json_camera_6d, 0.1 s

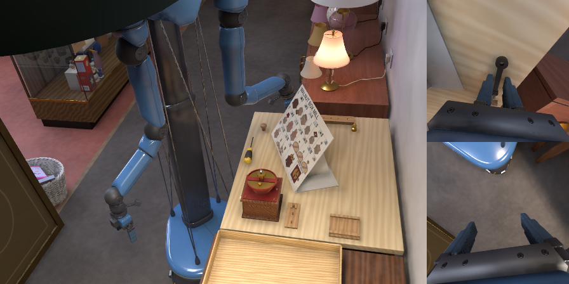R -377 395 1859, 10 78 61, 70 38 -60, 94. L 414 -134 2197, 35 75 56, 5 -62 79, 24. Base. Camera 2111, -10 -78 -61
{"right": {"position": [-0.377, 0.395, 1.859], "rotation": [0.704, -0.491, 0.514, 0.703, 0.378, -0.602], "gripper": 0.094}, "left": {"position": [0.414, -0.134, 2.197], "rotation": [-0.934, 0.249, 0.256, 0.050, -0.617, 0.785], "gripper": 0.024}, "base": [0.000, 0.000, 0.000]}

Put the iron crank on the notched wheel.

{"right": {"position": [-0.377, 0.394, 1.859], "rotation": [0.704, -0.490, 0.514, 0.703, 0.378, -0.602], "gripper": 0.094}, "left": {"position": [0.415, -0.125, 2.203], "rotation": [-0.934, 0.249, 0.256, 0.050, -0.619, 0.784], "gripper": 0.024}, "base": [0.000, 0.000, 0.000]}
